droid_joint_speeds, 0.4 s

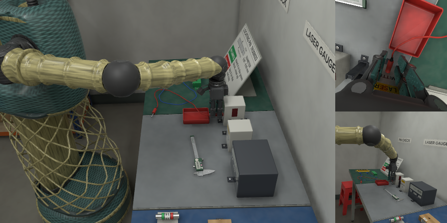R joints 98 7 67 82 101 70 -132, 772 168 60, 2 0 -100, -40 92 -1, 30. Torso joints 620. Camera 1096 -981 994, -35 71 -62, 91 40 -5

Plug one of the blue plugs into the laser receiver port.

[0.17, 0.02, 0.05, 0.22, 0.09, 0.05, 0.61, 0.70, 0.000]
